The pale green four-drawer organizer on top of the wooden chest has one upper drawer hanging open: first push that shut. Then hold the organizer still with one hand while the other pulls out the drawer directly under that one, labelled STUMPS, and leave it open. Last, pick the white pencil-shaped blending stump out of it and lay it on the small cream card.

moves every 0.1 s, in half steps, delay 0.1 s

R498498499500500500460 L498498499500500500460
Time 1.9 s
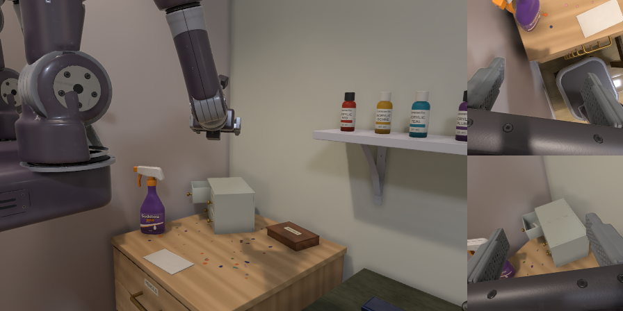C509 R488519471506529596600502494094e462441395 L400540482539590518523510403094e369424446

R499500502500500500460 L505498503
R501506506498500499460 L513500512502500501500
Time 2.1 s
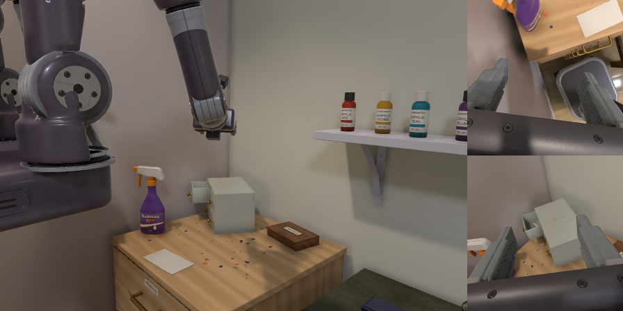C509 R488519471506529596600502493054e462441395 L400540482539590518523510403055e369424446

R503512512497500500474 L527500527504498505500
R505518521496500499500 L546498543507496507500
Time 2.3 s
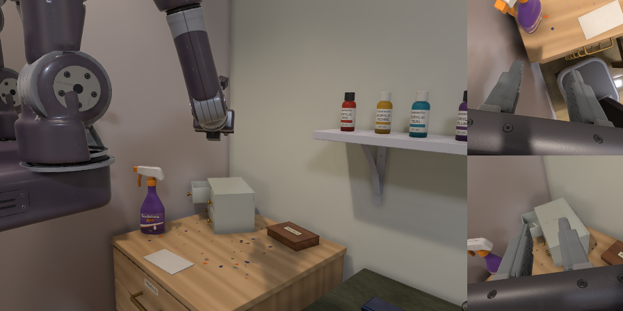C509 R489521473505530595600502494028e463442397 L403540485537591520524511404054e371424448

R506526529493500500500 L564498555509496509500
R506534536493500500500 L572498564507496510500
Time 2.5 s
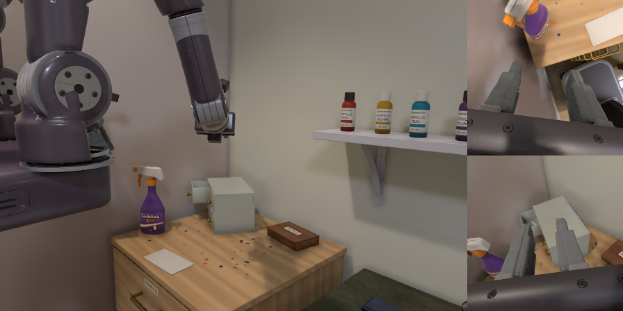C509 R489524476505532594600502494028e464444399 L409540491534591523525515404054e375425451

R507538542493500500500 L574496568509496511500
R509540543490500500500 L572494568510496510500
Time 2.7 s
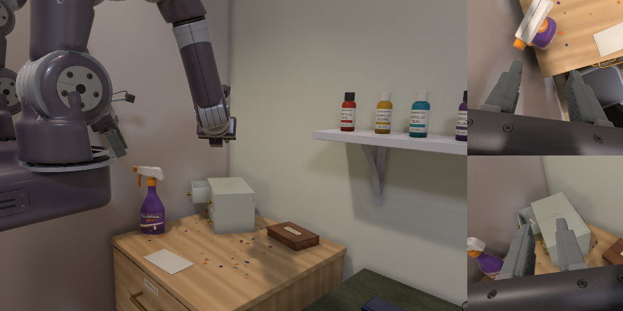C509 R490528481505535594600502494028e465447404 L418540499529592526525519405054e382426457

R508536537490500500500 L563494560510498507500
R505528528493500500500 L546494543507498505500
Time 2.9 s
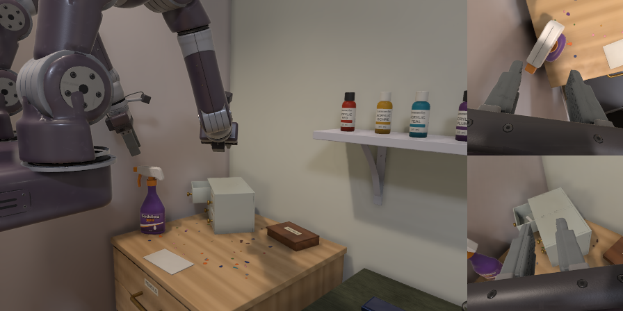C509 R492533486505539592600502494028e467450407 L425540506525592529525523406054e388427462

R502520518 L534494532507498505500
R501514516496500499500 L529492528505498503500
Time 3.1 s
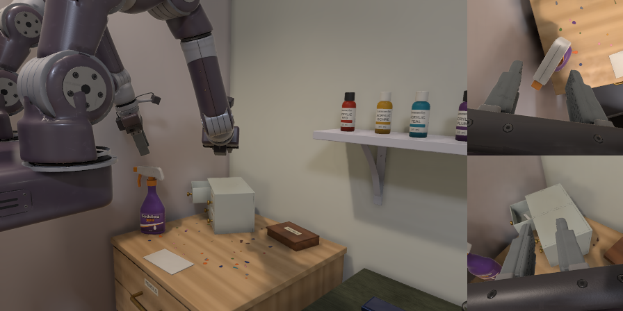C509 R492535488505540591600502494028e467452409 L429540509523592532526525407054e392428464

R503514517e503512517 L529492528502498504500e519512511
R504520522496500499500 L533494533504498505500
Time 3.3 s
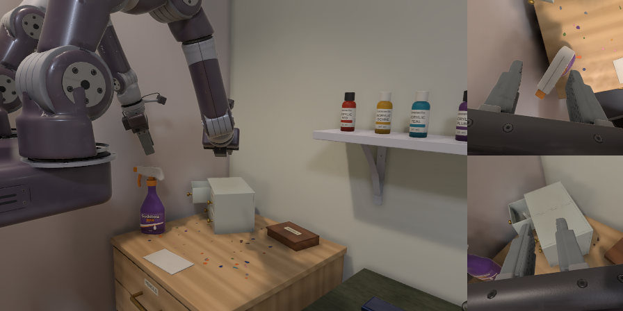C509 R493537491505541591600501494028e468453412 L432540513522592533526527407054e394428466

R504534532493500500500 L555494547507498507500
R509538546491500499500 L569496562509496509500
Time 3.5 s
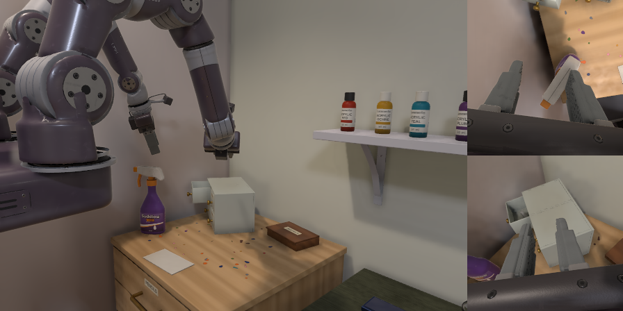C509 R493540494505544590600501494028e468456414 L437539517519592535526530408054e397431467

R511548550488502499500 L568512563507496510500
R508548550488500499500 L558524556509496509500
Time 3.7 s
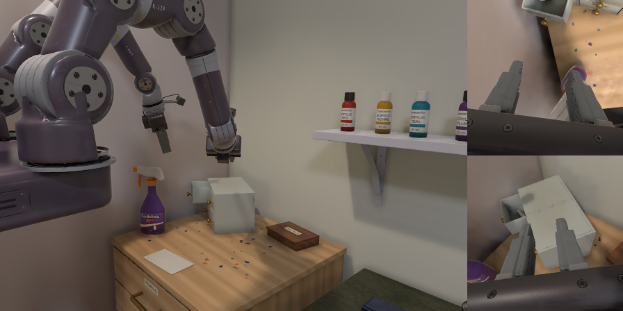C509 R495546500505548588600501494028e469460419 L445541525514592537526533409054e403437471

R508546547490500500500 L542542545510496507500
R509544546490500500500 L531558532508498506500
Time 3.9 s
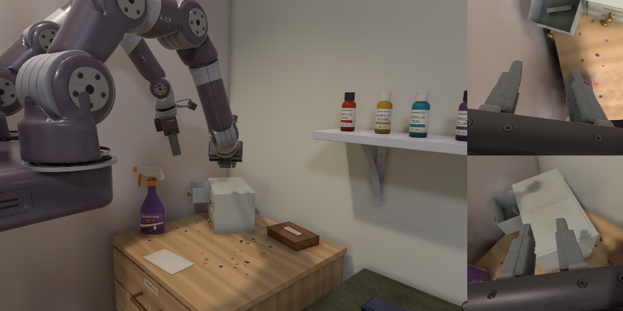C509 R496551506505551586600501494028e470465423 L450546530510591540526536411054e409443474

R509540543490502500500 L521572525507498505500
R507536539491500499500 L515578520507498505500
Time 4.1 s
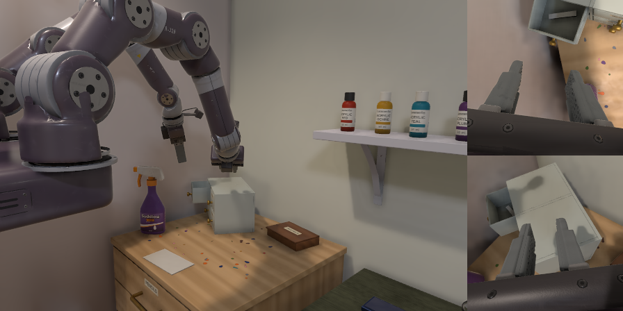C509 R497556511505555584600501494028e471470427 L453554533508591542526539411054e414450477

R505530531493500500500 L513572517507498505500
R503524524496500499500 L512562514
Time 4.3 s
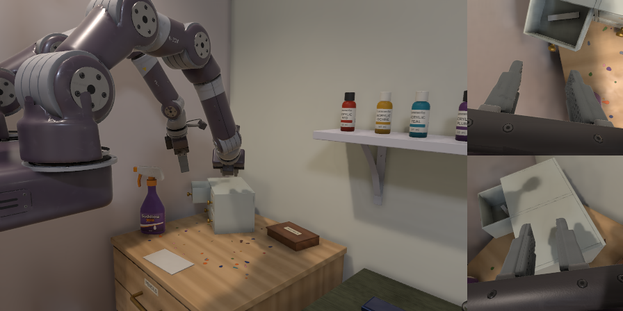C509 R498560515505557582600501494028e471474430 L455562535506590544526541412054e418457480

R501514516496500499500 L507544507503500502500
R501508508 L502524504
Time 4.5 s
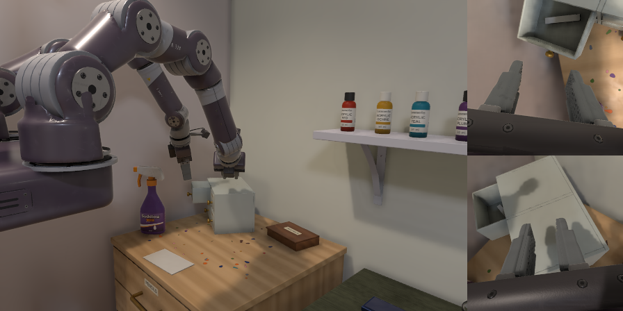C509 R498562517505559581600500494028e471476431 L456567536504590544525542413054e420462481

L500510500
hold
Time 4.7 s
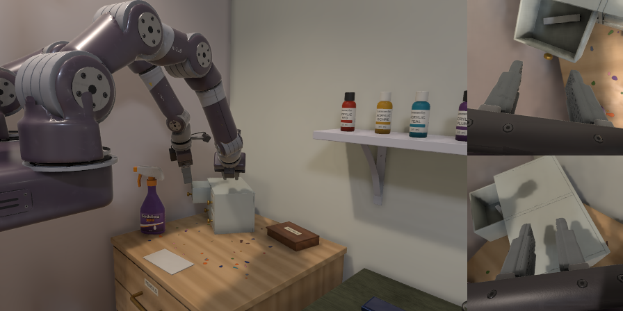C509 R498562518505559581600500494028e471477432 L456569537504589545525542413054e420463481

hold
hold
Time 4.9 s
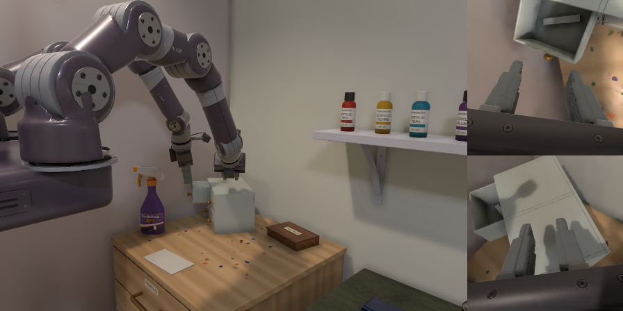C509 R498562518505559581600500494028e471476432 L456569537505589545525542413054e420464481

hold
L497498498
R498496496
L497496498
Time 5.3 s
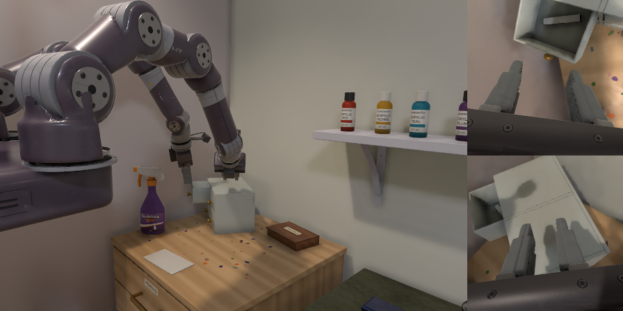C509 R498562518505559581600500494028e471476432 L456569537505589545525542413054e420463481

hold
hold
